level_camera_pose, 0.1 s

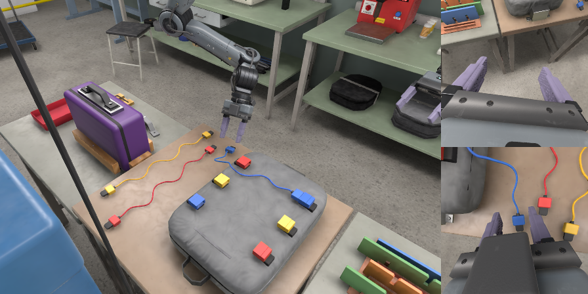R 36 670 803, -25 83 -50, -90 0 44, 50. L 600 527 758, -63 66 -42, -45 13 89, 94. Base. Camera 747, 0 67 75, 100 0 0
R509667451475583450410500544050 L650632440437566458455513589094 B500500500

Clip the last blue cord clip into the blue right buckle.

R508669452474583450412501548050 L650632439
